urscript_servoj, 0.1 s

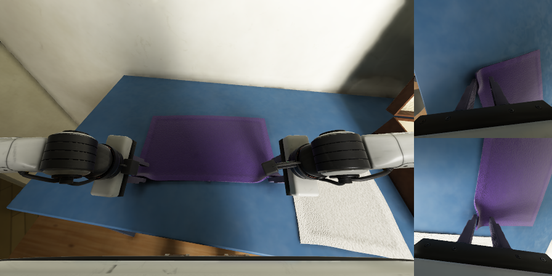R joints 96 56 -114 141 -124 75 1, 369 -202 29, 35 0 -94, 94 0 35, 36. L joints 88 60 -106 141 -126 76 171, 369 201 28, 35 -4 -94, 93 -11 35, 36. Torso joints 317. Base. Head 0 52. Camera 146 0 479, 62 0 -78, 0 -100 0
servoj([1.6689, 0.9843, -1.9905, 2.4600, -2.1727, 1.3070, 0.0225]) # right
rq_move(183) # right
servoj([1.5276, 1.0472, -1.8473, 2.4626, -2.1924, 1.3212, 2.9776]) # left
rq_move(183) # left
set_torso([0.317])
set_base([0.000, 0.000, 0.0000])
set_head([0.0007, 0.8998])

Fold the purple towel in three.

servoj([1.6796, 0.9862, -1.9821, 2.4602, -2.1451, 1.3108, 0.0127]) # right
servoj([1.5433, 1.0524, -1.8381, 2.4545, -2.1470, 1.3144, 2.9345]) # left
set_base([0.000, 0.000, -0.0002])
